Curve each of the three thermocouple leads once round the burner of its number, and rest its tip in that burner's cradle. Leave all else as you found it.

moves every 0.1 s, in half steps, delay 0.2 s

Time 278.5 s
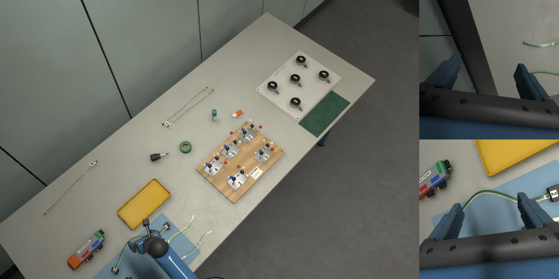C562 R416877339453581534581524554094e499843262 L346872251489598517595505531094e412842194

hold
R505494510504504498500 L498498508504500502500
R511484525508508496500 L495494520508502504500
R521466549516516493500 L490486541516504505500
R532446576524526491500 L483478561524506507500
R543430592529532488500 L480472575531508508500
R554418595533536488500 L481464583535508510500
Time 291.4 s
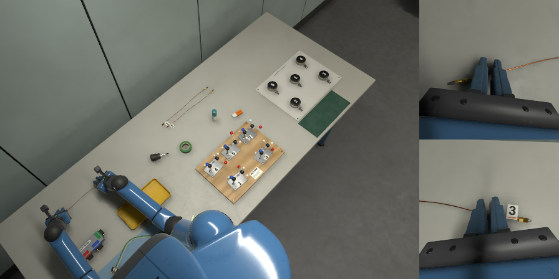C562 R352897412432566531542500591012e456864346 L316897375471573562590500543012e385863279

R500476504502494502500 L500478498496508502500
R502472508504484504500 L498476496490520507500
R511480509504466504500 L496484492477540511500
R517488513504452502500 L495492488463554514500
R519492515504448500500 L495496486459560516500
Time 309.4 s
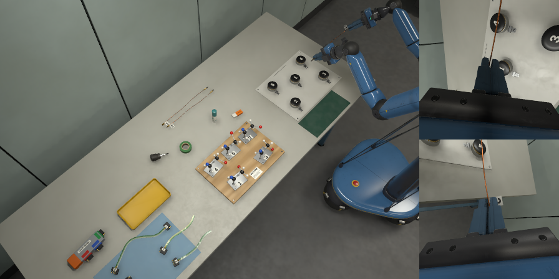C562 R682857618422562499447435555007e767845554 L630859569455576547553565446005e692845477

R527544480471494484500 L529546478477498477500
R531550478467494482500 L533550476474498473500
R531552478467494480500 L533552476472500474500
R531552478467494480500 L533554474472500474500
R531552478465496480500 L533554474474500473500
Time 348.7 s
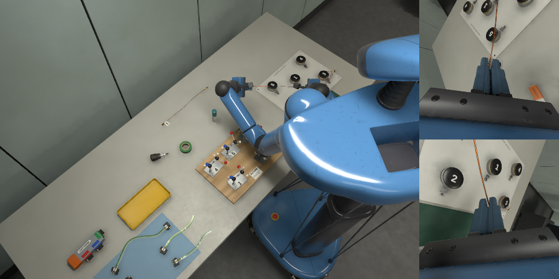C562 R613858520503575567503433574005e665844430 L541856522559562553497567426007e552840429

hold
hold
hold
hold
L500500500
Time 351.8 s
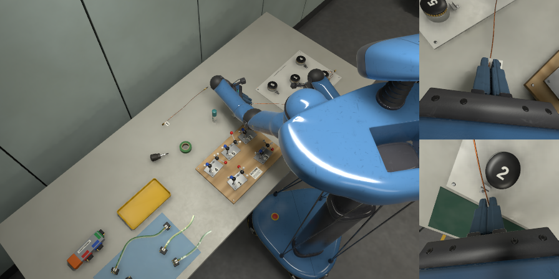C562 R616889514500600500505500600005e658839448 L543886518573568497496500400007e540825453

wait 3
R498506498 L498506498
R496516498 L496514498
R496524500 L496520500
R498526504500498500500 L498524502
R502520508500488500500 L502522504
R507512510502476502500 L508516504
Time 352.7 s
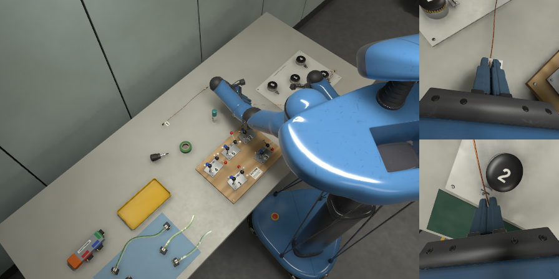C562 R615892514500600500505500600005e658839447 L543889518573568497496500400007e539823455

R511506511502462502500 L512508501
R511502513500450500500 L514500499
R509500516500446500500 L514498499
R509502518500444500500 L514500499
R505502518500444500500 L514500499
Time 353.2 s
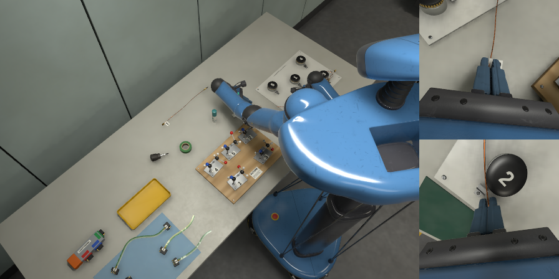C562 R617895517499600500476500597005e659839449 L545892518573568497496500400007e539822456

R503500518502446500500 L514500499
R505500514502444500500 L514500499
R505500512500444500500 L516498499
R505500512500444500500 L518498499
R507498510500444500500 L518500499
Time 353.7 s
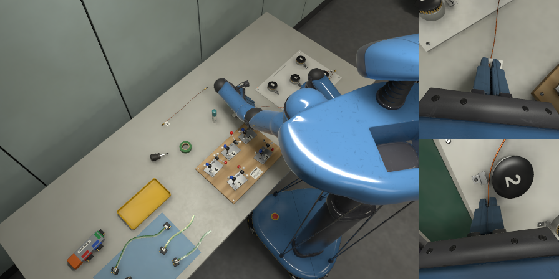C562 R619896522500600500430499572005e658838452 L548892518573568497496500400007e542825454

R506498508498444500500 L520500497
R504500506498444500500 L522498497
R504500502500444500500 L524498497
R506500500500444500500 L526500497
R506498500500444500500 L528500496
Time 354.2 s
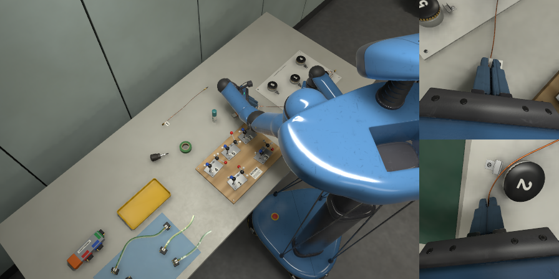C562 R620896526500600500404500527005e658836454 L552892518573569497496500400007e545827452

R506500502498444500500 L532500496500502498500
R504500506498444500500 L530500496
R500500508498444500500 L530502496
R493498512500444500500 L524502499
R489500515500444500500 L518500497
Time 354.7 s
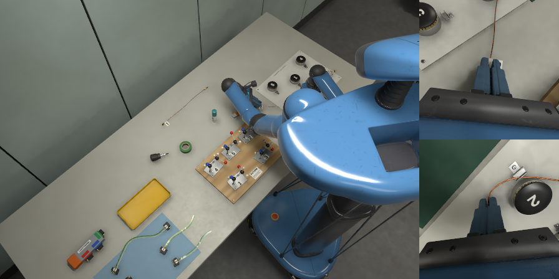C562 R621896527500600500404500474005e658836456 L557892518572569497495500400007e548830450

R487502513500444500500 L520502497
R487502513500444500500 L518502497
R487502513500446500500 L516502499
R487502513500446500500 L516504499
R485502511500444500500 L514504499
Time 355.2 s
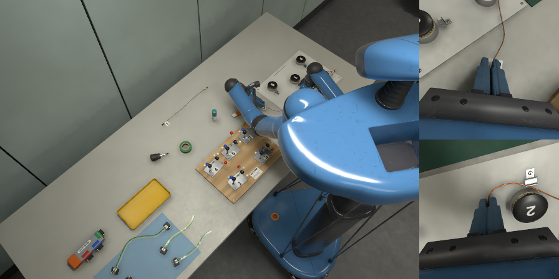C562 R618896531500600500430500428005e655833460 L561892517573569496495500400007e550831449

R481502511500444500500 L510506499
R478502509500444500500 L508506500
R478504507500446500500 L508506500
R480504507500450500500 L510504499
R486502505500460502500 L508504500
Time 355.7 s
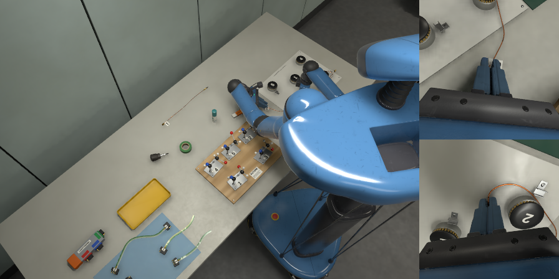C562 R614897535500600500477500403005e652829465 L565894517573568496495500400007e551831449

R498502502500488502500 L502500500
R508504498500516500514 L498496500
R512504497500528500500 L496496500
R512504497500526500500 L494498500
R510504497500516498500 L496498500
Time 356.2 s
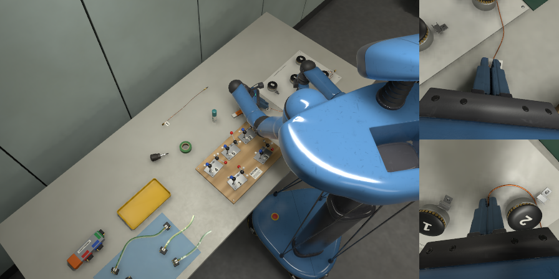C562 R611898536499600500498500400005e650828467 L566894517573568496495500400007e552832448

hold
hold
hold
hold
hold
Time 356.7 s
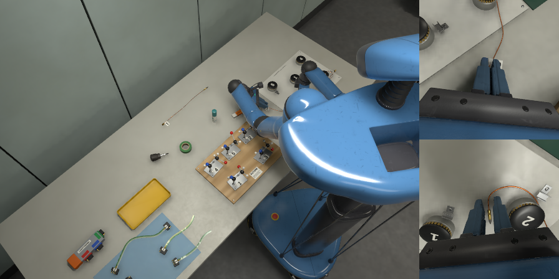C562 R613898535500600500485500401019e651829466 L565894517573568496495500400007e551832448

hold
hold
hold
hold
R500494498
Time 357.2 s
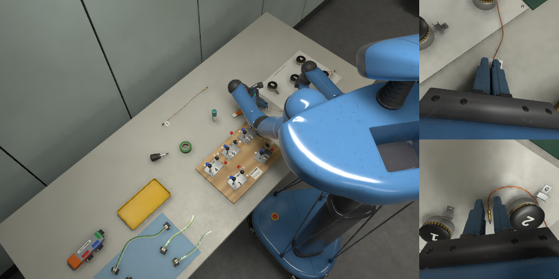C562 R613898535500600500485500401019e651829466 L565894517573568496495500400007e551832448

R500486498500504500500
R500484500500524500500
R500486500500548500500
R500488500500574500500
R500494500500594500500
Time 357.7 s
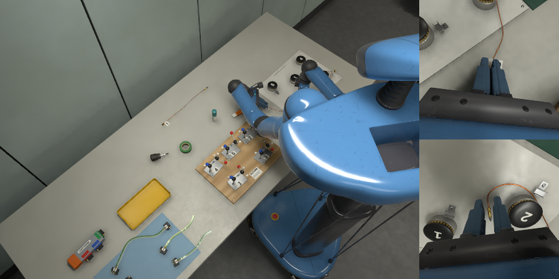C562 R613896535500600500477500403019e651829465 L565894517573568496495500400007e551832448

R500498500500604500500
R498498500500606500500
R498498500500606500500
R500498500500604500500
R500498500500604502500
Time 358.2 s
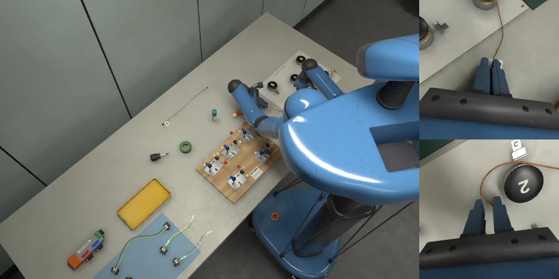C562 R613894535500600500411500455019e651829465 L565894517573568496495500400007e551832448

R500500500500606502500
R500500500500606500500
R500500500500606500500
R500502500500606500500
R500504500500604500500
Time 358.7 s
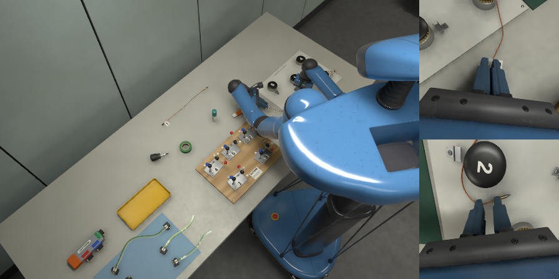C562 R613894535500600500414500551019e651829466 L565894517573568496495500400007e551832448

R498502500500604500500
R498502500500602500500
R500504500500582500500
R500508500500556500500
R500512500500530500500
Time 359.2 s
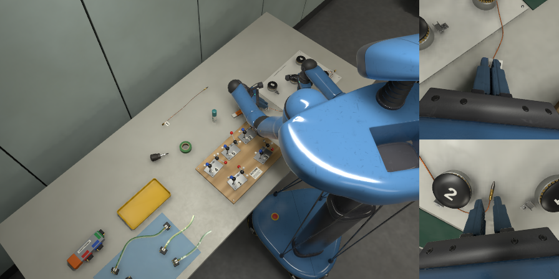C562 R612895535500600500497500600019e651829466 L565894517573568496495500400007e551832448

R500512500
R500510500
R500508500500500500481
hold
hold
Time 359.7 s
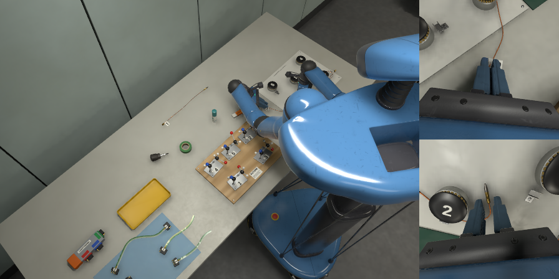C562 R612898536500600500524500597019e650828466 L565894517573568496495500400007e551832448

hold
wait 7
R500502500
R500500500
R500496500
R500494500
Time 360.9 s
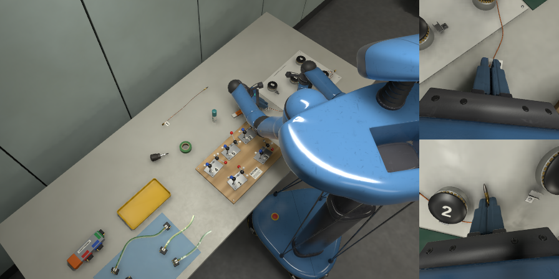C562 R612898536500600500524500597005e650828466 L565894517573568496495500400007e551832448

hold
hold
hold
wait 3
R500498500502488500500 L500500500
R498500500502472500500 L502500500
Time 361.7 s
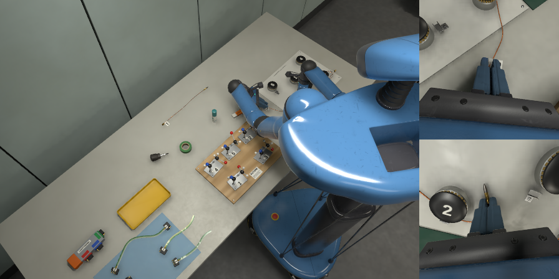C562 R612898536500600500524500597005e650828466 L565894517573568496495500400007e551832448

R492500500500458500500 L506502500
R486500503500446500500 L508504500
R482500503500442500500 L508502500
R478500503500442500500 L510502499
R476500501500440500500 L512500499
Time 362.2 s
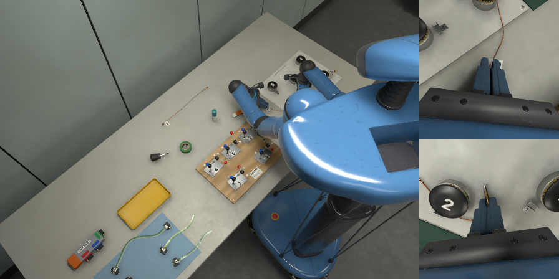C562 R611898536500600500493500600005e649827467 L566895517573568496495500400007e552832448

R476498499500440500500 L512500499
R478498497500440500500 L510500499
R478498495500440500500 L510500499
R478498493500442500500 L512498499
R477498491500442500500 L512498499
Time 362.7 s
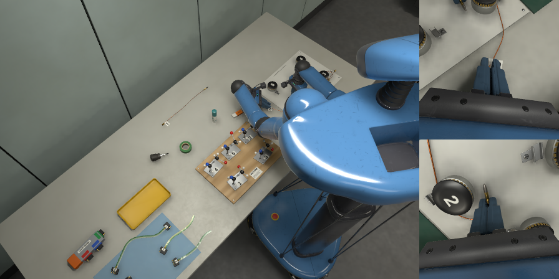C562 R604898536500600500441500581005e646825469 L569895517573568496495500400007e553832447

R479498489500440500500 L512500499
R481498487500440500500 L512500499
R481496487500440500500 L512498499
R483496485500440500500 L510498499
R485496483500442500500 L512500497500498500500
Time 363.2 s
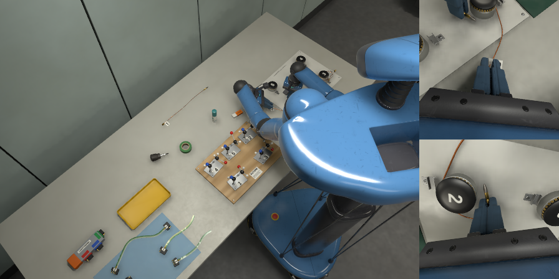C562 R598897533500600500407500536005e643824468 L572895517573568496495500400007e555833446

R485496481500442500500 L512500495500494500500
R487494479500440500500 L512500493500492500500
R489494479500440500500 L514500491500492500500
R491496478500440500500 L513500489500490500500
R495498476500440500500 L513500489502488500500
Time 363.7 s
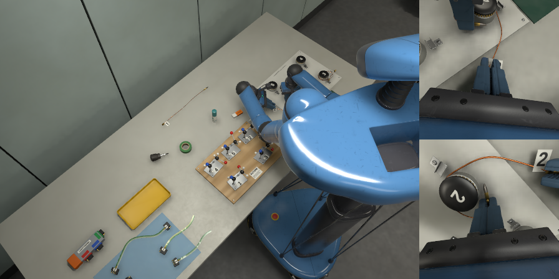C562 R594896528500600500402500480005e642826465 L576895516573568499499500400007e557835443

R497498476500442500500 L514500491502488498500
R499500476498442500500 L514500491500490498500
R501500476498440500500 L514498491500490500500
R503498476500440500500 L514498493500488500500
R507500476500440500500 L516500493500488500500
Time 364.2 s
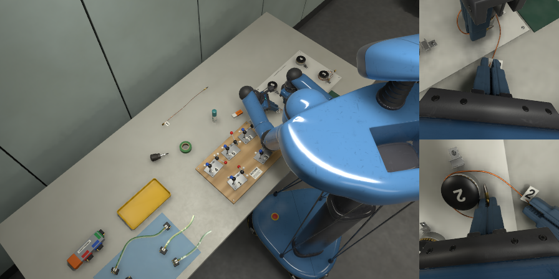C562 R593896521500600500432500427005e644830459 L580895513573568507509500400007e560840433

R509500477500442500500 L516500491500490500500
R511500479500442500500 L516500493500490500500
R513500481500440500500 L516500495500490500500
R515500481500440500500 L516500495500488498500
R517500483500440500500 L516500495500488498500
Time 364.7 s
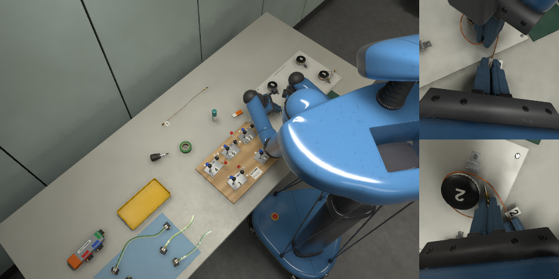C562 R595895516500600500476500403005e647833455 L583895511572568514519500402007e563842427

R519500485500440500500 L516498497502490500500
R521500489500442500500 L516498497502490500500
R522500491500442500500 L516496497500488500500
R524500493500440500500 L516496497500490500500
R524498495500440500500 L514496501500494500500
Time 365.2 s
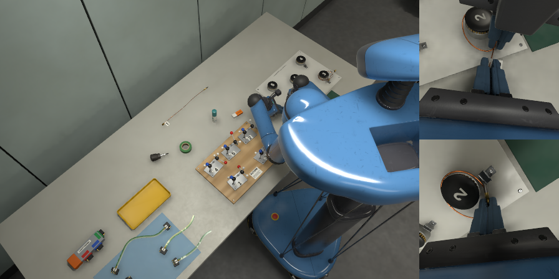C562 R601895511500600500538500407005e652837449 L588895510570568522530500405007e566844419

R524500497500440500500 L514496503500496500500
R524500501500440498500 L514498503
R522500503500442498500 L514498503
R520500505500448500500 L512498505
R516500503500460500500 L510498505
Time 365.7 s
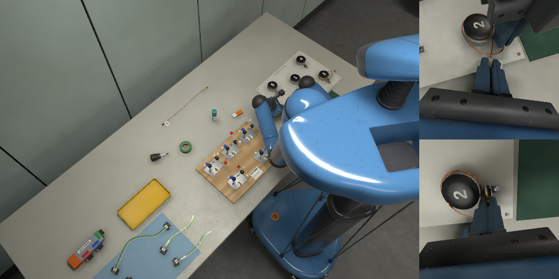C562 R607895511500600500578500438005e655839447 L592894510568569525534500406007e567844418

R504500500500490500500
R494500496500520500500 L498500500
R488500493498538500500
R484500493498546500500 L496502498
R486500495500538500500 L496502498
